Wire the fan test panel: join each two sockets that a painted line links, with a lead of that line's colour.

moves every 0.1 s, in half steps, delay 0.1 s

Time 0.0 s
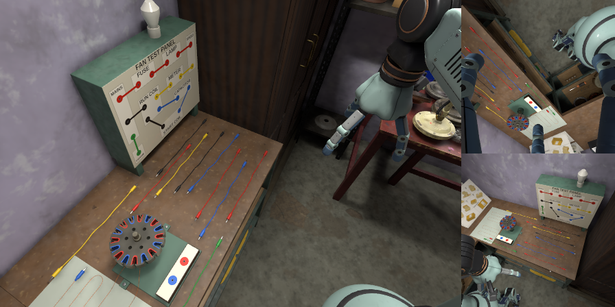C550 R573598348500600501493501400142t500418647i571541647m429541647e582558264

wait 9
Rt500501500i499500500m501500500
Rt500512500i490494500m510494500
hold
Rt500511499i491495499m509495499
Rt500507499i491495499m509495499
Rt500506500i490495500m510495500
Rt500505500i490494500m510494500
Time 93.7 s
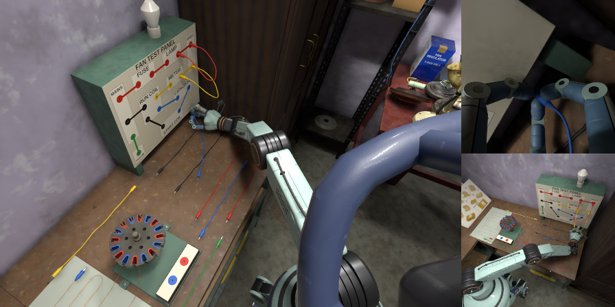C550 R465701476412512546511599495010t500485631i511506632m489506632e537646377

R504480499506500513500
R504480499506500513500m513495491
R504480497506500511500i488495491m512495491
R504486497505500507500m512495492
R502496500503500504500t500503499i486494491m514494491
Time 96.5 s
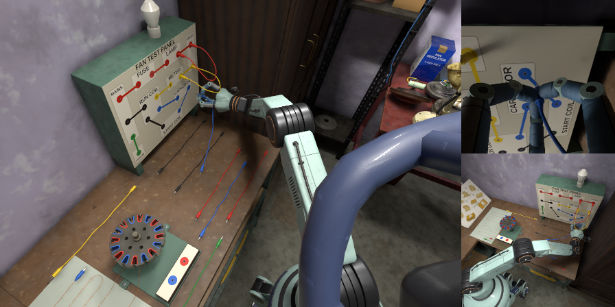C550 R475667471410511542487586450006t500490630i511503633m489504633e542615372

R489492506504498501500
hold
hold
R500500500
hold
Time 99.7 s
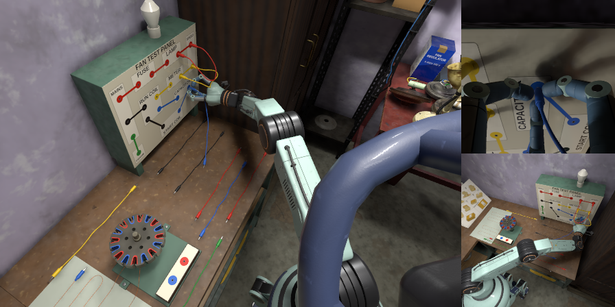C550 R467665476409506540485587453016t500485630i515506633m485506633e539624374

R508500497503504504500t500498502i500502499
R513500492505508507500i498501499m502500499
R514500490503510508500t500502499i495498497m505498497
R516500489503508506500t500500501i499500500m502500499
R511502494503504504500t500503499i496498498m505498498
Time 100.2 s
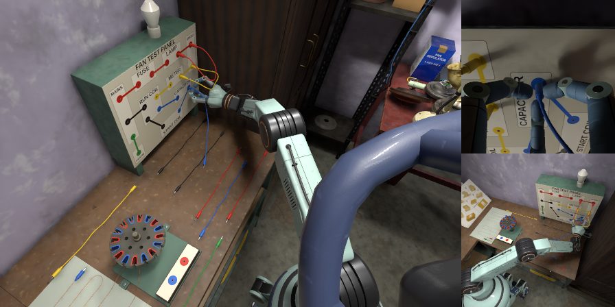C550 R470665474411500546477587456013t500485632i512507631m488506632e539620373

R504500499t500500501i501501501m499501501
hold
Rt500504501i497498501m503498501
hold
Rt500505500
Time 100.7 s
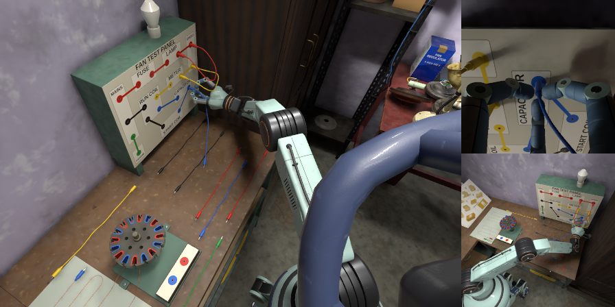C550 R470665474411499546476587457007t500488633i510506632m490505633e539620373

Rt500505500i500500501m504498500
Rt500505500i500501500m500501500
Rt500504497i493496495m507496495
Rt500512489i481489483m518489483
Rt500518481i473484470m526484470
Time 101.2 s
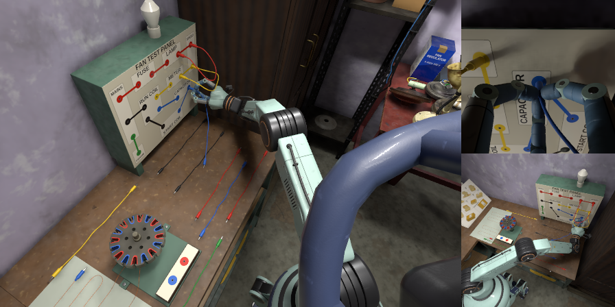C550 R471665474411499546476587457005t500491633i510506633m491505633e539620373

Rt500516485i476486476m523487476
R494500503i477487477m523487477
R491500506
R485500507t500518483i474485473m525486473
R481500509t500520481i472484469m527485469
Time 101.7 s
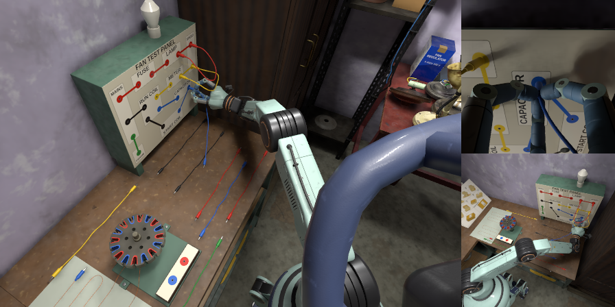C550 R470665474411499546476587457005t500491633i511506633m491505633e539621373

R477500510t500522479i470483466m529484466
R479502509
R482502511i471483466m529483466
R480502511
hold
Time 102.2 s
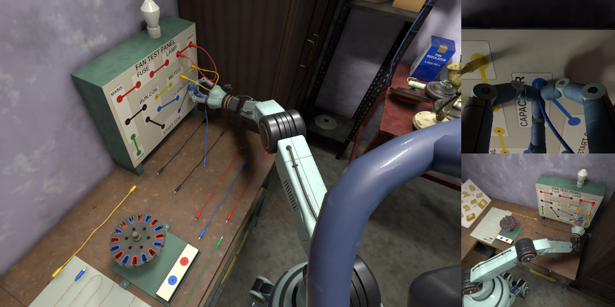C550 R469665474411499546476587457005t500492632i511506633m491506633e539622373

hold
R489502506t500512490i482490485m518490485
R498500500t500501500i499500500m501500500
R500500500t500498500i501501500m499501500
Rt500496500i504502500m496502500
Rt500491500i507504500m493504500
Ri507504500m494503500
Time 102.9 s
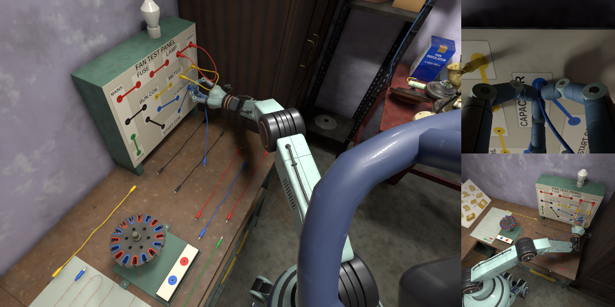C550 R469665474411499546477587457009t500489633i512507633m489506633e539621373

R500500500i502501500m497502500
hold
hold
R502500500t500496500i502501500m497502500
R517500491495502497500
R535498480491506495500
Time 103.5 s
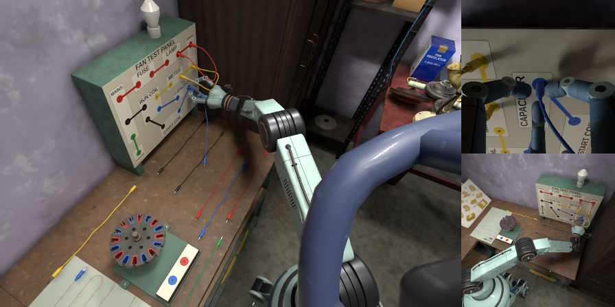C550 R470665474411499546477587457022t500481633i516510633m484510633e539619372

R552496471487508496500
R561500466483510497500
R565502465477514498500
R561504466473518498500
R547506468464526500500
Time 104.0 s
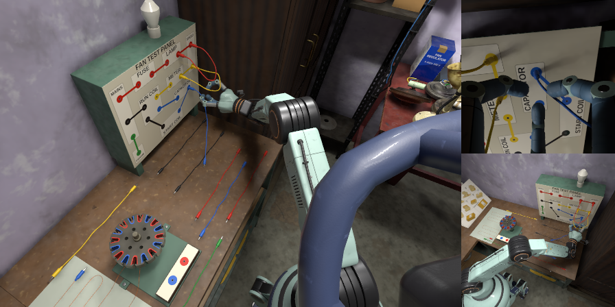C550 R485665466417510555474580446026t500479633i518511633m482511633e544602365

R540504471452536504500
R532502470451540508500
R527502467451542510500
R521502466451544512500
R517502465452546516500
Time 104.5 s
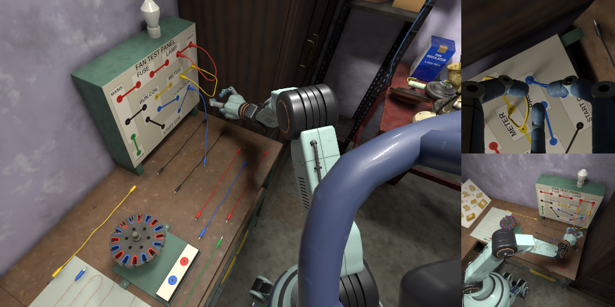C550 R496667458438533571447550431026t500479633i518511633m482511633e542585351

R512500462454546518500
R508498462456546517500
R504498461458546517500
R503500459458546515500
R501504459457548511500
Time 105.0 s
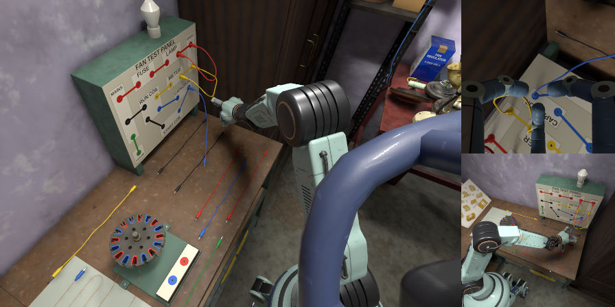C550 R499668448463555575415511449026t500479633i518511633m482511633e539575337

R497506458459548507500
R493512459462548506500
R492516461464550506500
R491518469467554509500
R492520473468556513500
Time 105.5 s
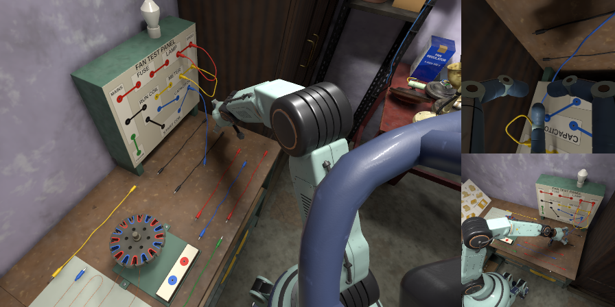C550 R499671437489578562401492493026t500478633i518511633m482511633e534574333

R490522475470556513500
R488522478470556515500
R489522482470558515500
R489522484472558513500
R487526484469558511500
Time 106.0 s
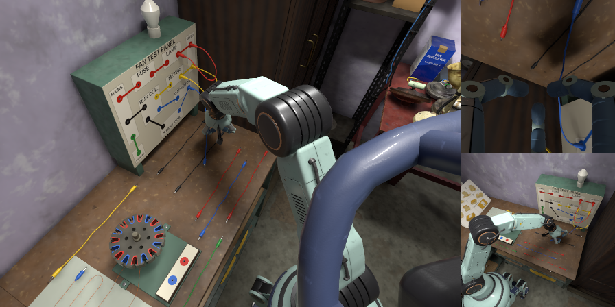C550 R497677430505592538414484549026t500478633i518511633m482511633e529581339

R487526484469556511500
R486528486469556509500
R486528486469556507500
R482530487467556507500
R480532489467554507500
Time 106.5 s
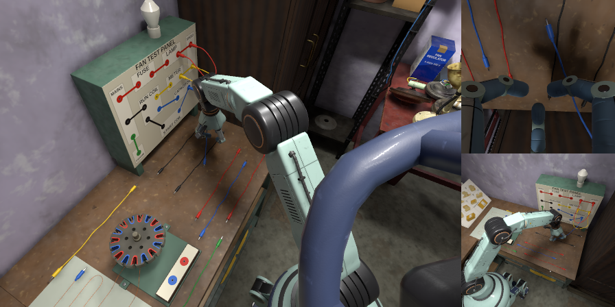C550 R493685424509599506453499588026t500478633i518511633m482511633e525594350

R477532494468548505500
R476528500470542505500
R474528504474538504500
R477530508478532504500
R482538503482522503500
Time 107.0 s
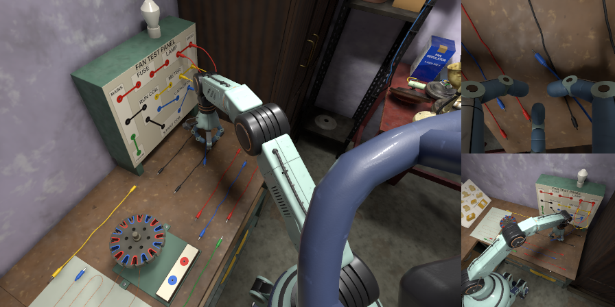C550 R486693423501597477492523597026t500478633i518511633m482511633e523614363

R487546494486512500500
R492548487489504498500
R496544487493498497500
R499528492496498499500
hold
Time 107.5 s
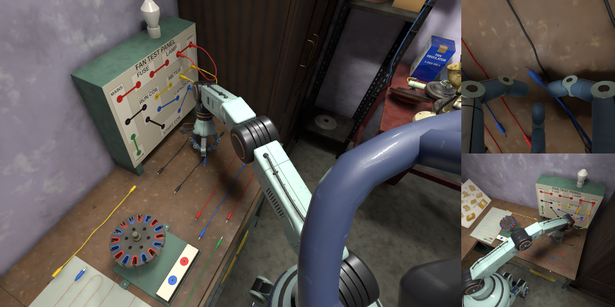C550 R484704421500594466500534594026t500478633i518511633m482511633e521625367

hold
hold
hold
R501514492500506500500
R502528486500510500500
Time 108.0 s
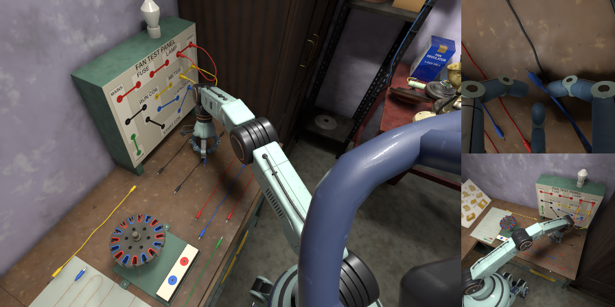C550 R484706420499594466501534594026t500478633i518511633m482511633e521624366

R501534482500512500500
R499532484500512500500
R500526490500508500500
R499520496
R500512500
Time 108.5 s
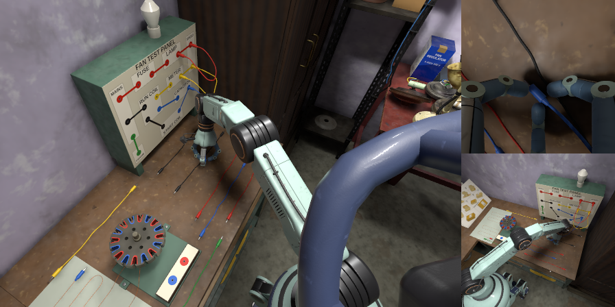C550 R484713417496594466509534593026t500478633i518510632m482511633e521623366

hold
Rt500506500i497499501m504498500
hold
Ri496499501
Rt500499500i496499501m504498500
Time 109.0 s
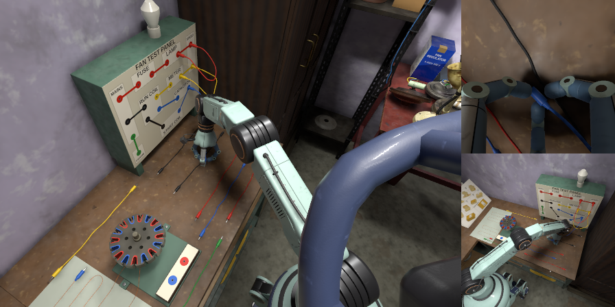C550 R484714417496594466509534594018t500484632i515508632m485508632e521623366

Ri496499501m504498500
Ri496498501m504498500
Ri496498501m504498500
Rt500502499i499500499m502499498
Rt500505498i496499498m505498497
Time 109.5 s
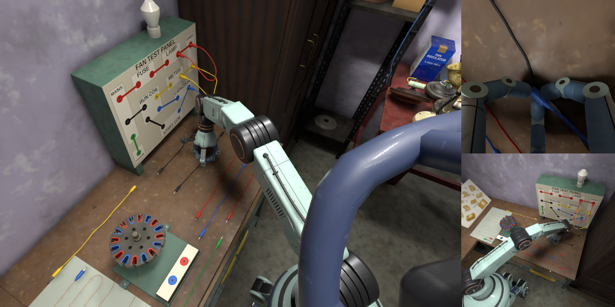C550 R484714417496594466509534594014t500482632i512505632m488506633e521623366

Ri496499497
hold
hold
hold
hold
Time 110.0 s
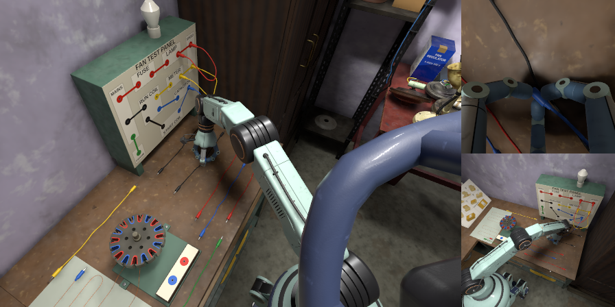C550 R484714417496594466509534593012t500484632i511506632m489506632e521623366

hold
R500486500502500502500
R500468500
R500460500505506505500
R502464502506516511500
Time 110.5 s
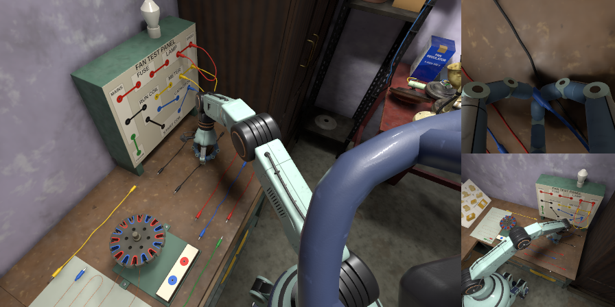C550 R483708417493594468510533594012t500484632i511506631m489506632e522617364

R503464504507526519500
R503464504508536525500
R503466504510544527500
R501466508513550528500
R498466512513554528500
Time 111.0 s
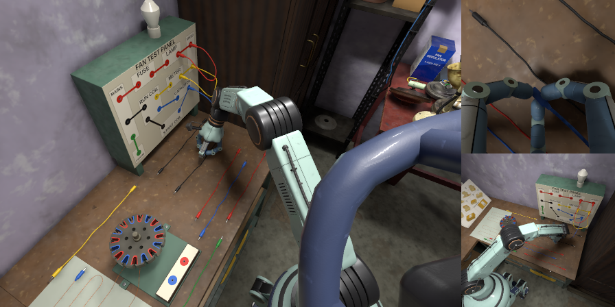C550 R483699418463592484535529589012t500484632i511506631m489506632e531598358

R497468517510558527500
R496474523508560525500
R492478528504560526500
R489484532497562529500
R487490534491560532500
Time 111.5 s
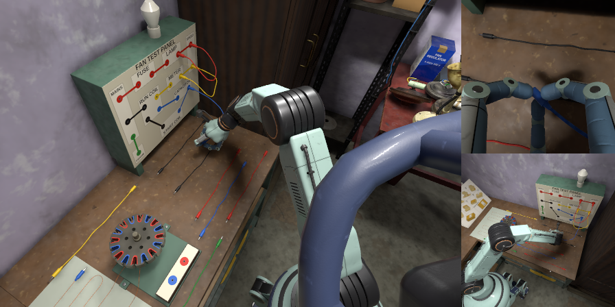C550 R480692426441579516570540559012t500484632i511506631m489506632e535588351

R484496537485554535500
R482502537480550540500
R479510534477544544500
R479514532476540551500
R477518532477536555500
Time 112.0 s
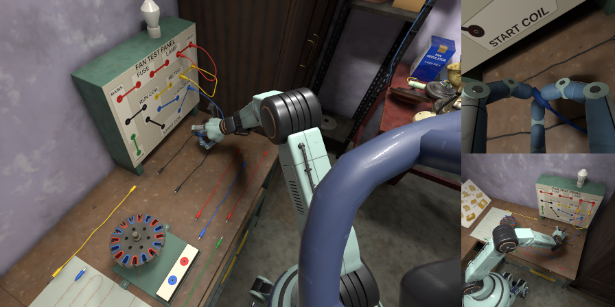C550 R475692436425558532565575515012t500484632i511506631m489506632e535594356

R473520533477534556500
R469524533481530558500
R463526534487528559500
R459530533495518545500
R456528529503508528500
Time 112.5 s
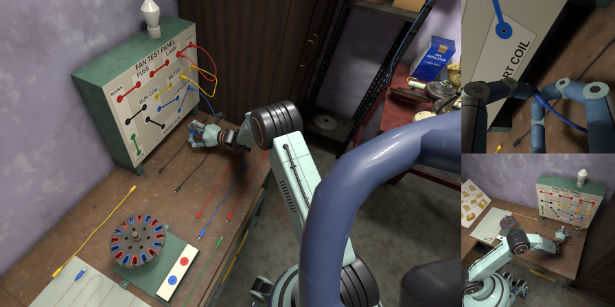C550 R465698445414524545521597490012t500484632i511506631m489506632e531614367

R458524525507500515500
R464520518507498507500
R481512509
hold
hold
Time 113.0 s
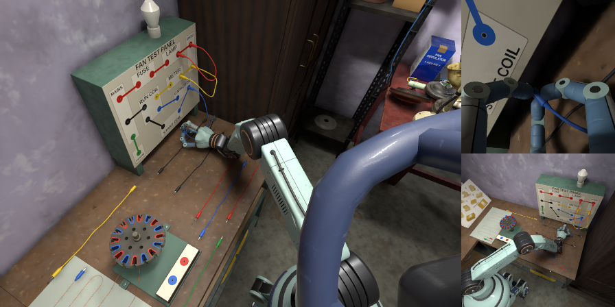C550 R458702449413516546514599493012t500484632i511506631m489506632e528624369

hold
R487498506t500504498i495498497m506497496
R478498512500498500500t500507496i491495494m510495493
R474500512t500509494i488494492m512493491
R478498512m512493491
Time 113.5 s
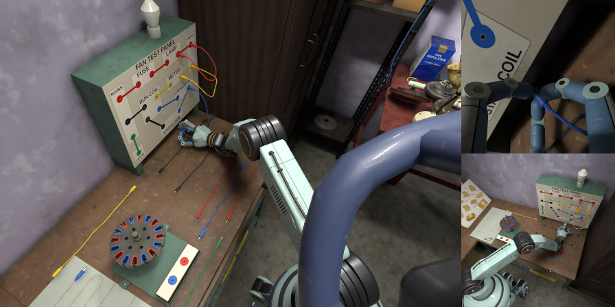C550 R454702451412516545514599494010t500485632i511505630m489506631e526626369

R487492506503500506500t500509494
R498486500506500511500
R504484499508500511500m513494492
R506484499508500511500t500509494
R504486499506500513500i488496494
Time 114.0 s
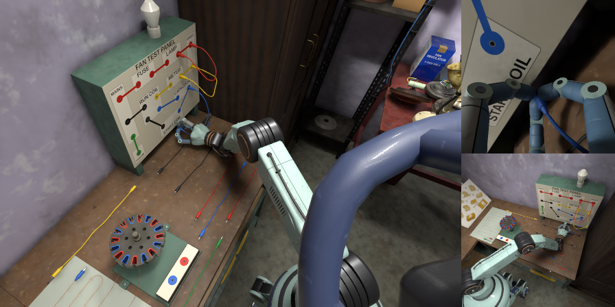C550 R453698452411507546506600498006t500488631i511503630m490503631e526628370

R504486497506500513500
Rt500506496i487495493m513495492
R504492497t500506496m514494491
R517494491500502498500
R530494483501504492500i486493490
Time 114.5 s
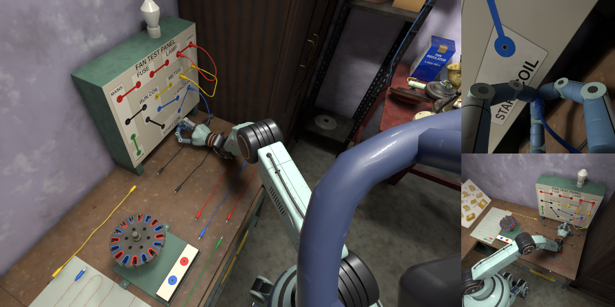C550 R455696451411501546502600501006t500491630i511504632m490505632e526628370

R536492482519504481500t500506496
R532494485542504469500i486494490
R527490492553502465500
R522486498555502465500t500506496
R517484503555500465500
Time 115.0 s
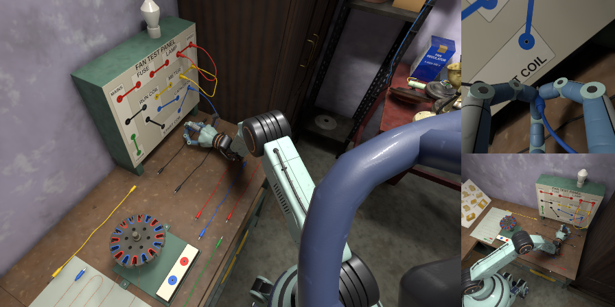C550 R463694448414506551527589536006t500490630i511504632m490505632e529619368

R513482506555500465500
R511482508555500467500
R510482511555500467500
R506480511557500466500
R504480512557500466500
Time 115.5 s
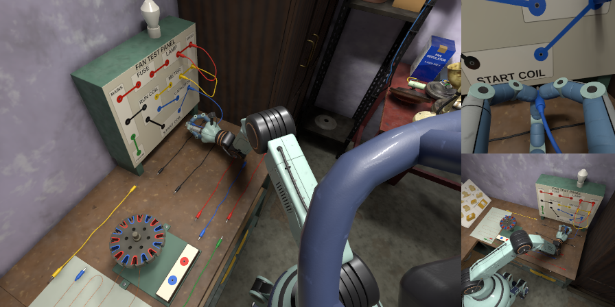C550 R466688450416504555550546573006t500490630i511504632m490505632e530615367

R500480512557500466500
R496480515556500469500
R492482513550500472500
R488484512543500477500
R482486513534498484500
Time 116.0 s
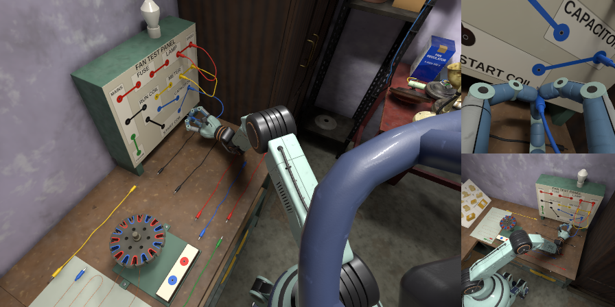C550 R465683454417500556556492582006t500490630i511504632m490505632e530615367

R480488511521498492500
R487494506510498498500
R496498503
R502500502500500500500
R502500500
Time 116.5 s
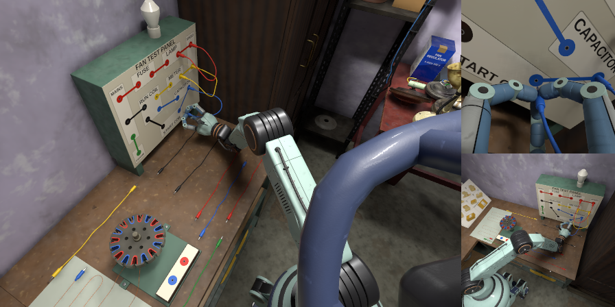C550 R462681455417497555555482582006t500490630i511504632m490505632e529617368

hold
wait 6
R494500503500498502500
R489500506501498504500
R487500506501498506500
R488500504503496508500
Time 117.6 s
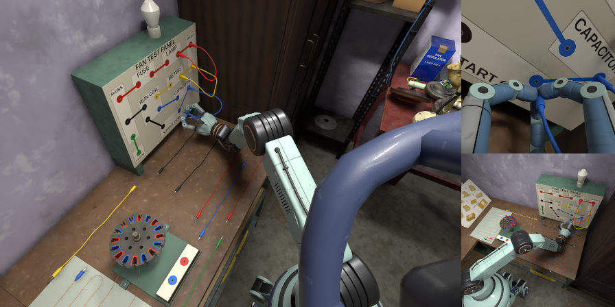C550 R461681456416495554554483582006t500490630i511504632m490505632e529619368

R487500506
R487500508
R487498506
R488500504
hold
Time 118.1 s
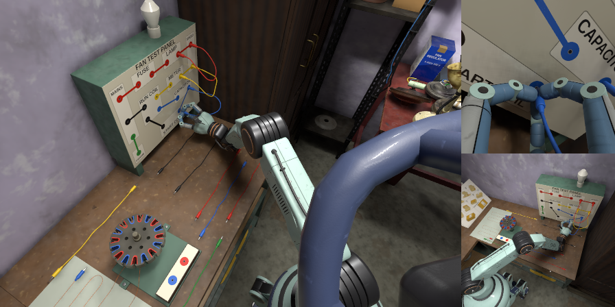C550 R458681458415492553553483583006t500490630i510504632m490505632e527622369

R494498503
hold
hold
R492498503
R490498504
R488498504
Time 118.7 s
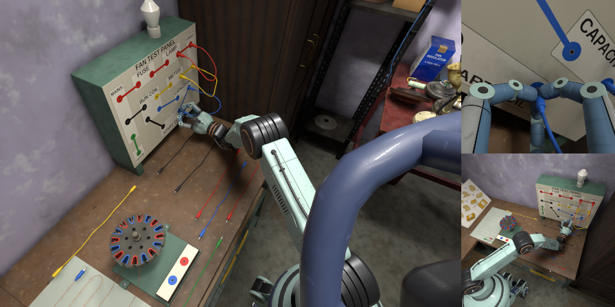C550 R457681458415492553553483583006t500490630i510504632m490505632e527623369

R489498506
R490498504
hold
hold
hold
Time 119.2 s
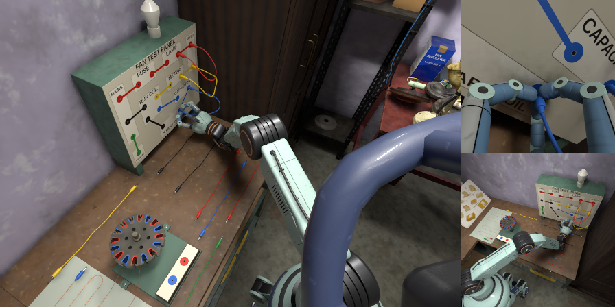C550 R456681458415492553553483583006t500490630i510504632m490505632e527623369

hold
R498500500
hold
hold
R498500500
R500500500
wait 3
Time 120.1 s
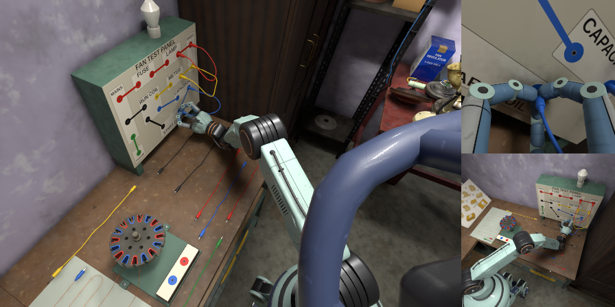C550 R456681458415492553553483583006t500490631i511504632m490505632e527623369

Ri487495491
R498500500t500503498i493497496m507496496
R494498503t500499500i500500501m500500501
Rt500497500i502501500m498501500
Ri502502500m498502500
R494500501
hold
Rt500498500i502501500m498501500
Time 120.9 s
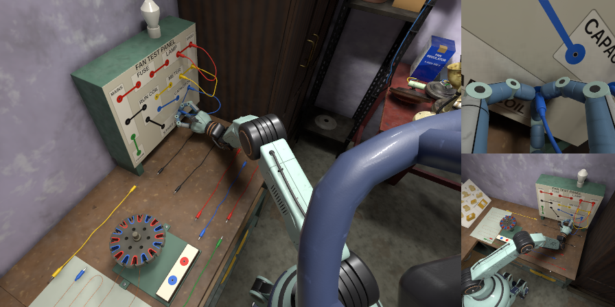C550 R455681459415492553553483583011t500487631i513505632m487506633e527624369

Rm498501500
hold
Rt500499501i501502500m499501500
R508500497497496496500t500499501
R517500493495490493500t500500502i499501500m502500500
R527500490495488493500t500501500i497500499m503499498
R528500487497488492500t500503499i494497497m506497497
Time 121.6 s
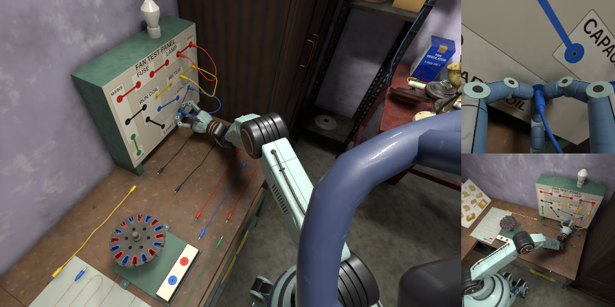C550 R458682458413496549549483586015t500485632i514507632m486507633e529621369

R523500490497492494500t500500501i499500500m501500500
R509500494500496498500t500499501i501501501m499501501
hold
Rt500501500i500500501m500500501
Rt500505500i496498501m504498501
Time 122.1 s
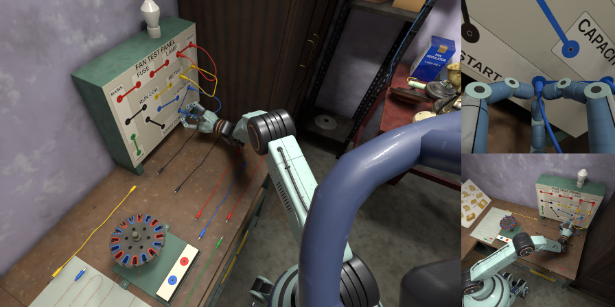C550 R461682456411499545544483588013t500485633i512507632m488507632e532620370

hold
Rt500505500i496497500m505497500
Rt500505500i495497499m501500499
Rt500505500i499500499m500500499
Rt500505496i492495493m509495493
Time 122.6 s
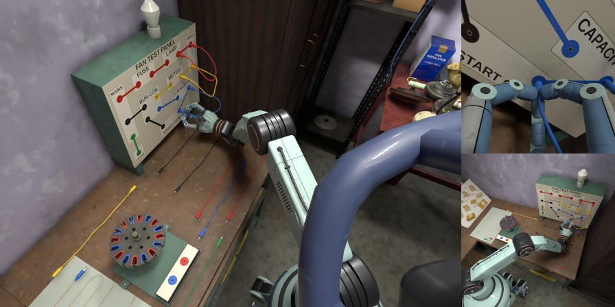C550 R461682456411499545544483588004t500491633i509506634m490506634e532620370

Rt500509492i485491487m515491488
Rt500507494i487492490m513492491
R496500503m514493490
R492500503t500508494i486492489m514492490
R487500506t500509493i485491488m515492489
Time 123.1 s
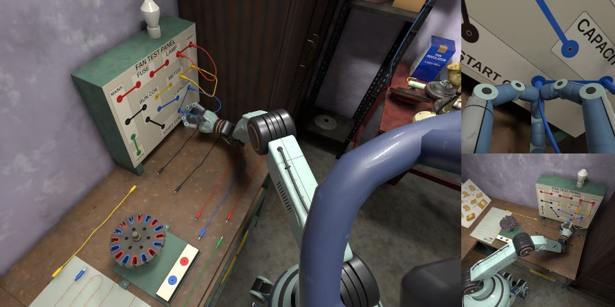C550 R461682456411499545544483588003t500492632i509505633m491505633e532620370

R481500509
R477500510t500510493i484491487m516491488
R475500510i483491486m517491487
R476502512t500511492i482490485
R478500512t500512492i481490484m518491487
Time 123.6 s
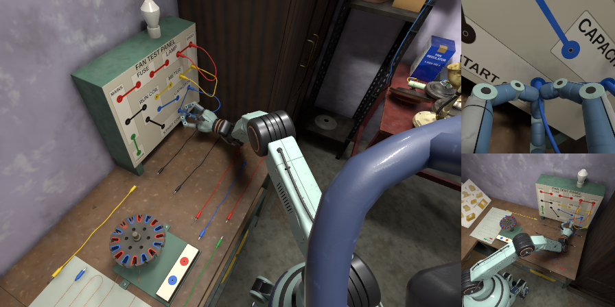C550 R460682457411499545544483588003t500492631i510505633m491504632e531621370

hold
Rt500513492i480490483m519490486
hold
Rt500514491i479489482m520489485
Ri479489481m520489484
R485500507t500512492i481490483m518491486
R496500503t500506496i488494491m511495493
R500500500t500494501i502502498m497503500
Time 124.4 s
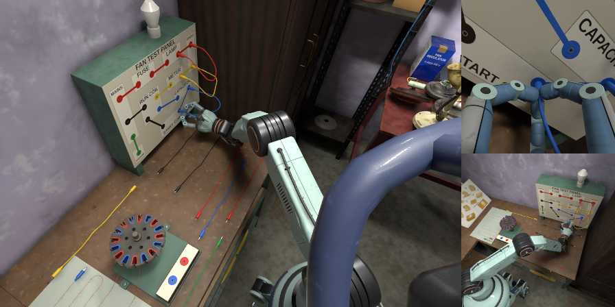C550 R460682457411499545544483588003t500492631i510505633m491504632e531621370

R500500500t500491501i506504499m493505501
Rt500489501i507505499m492506501
Rt500494501
Ri502502501m498501501
R500500500500502500500i501501500m499500500
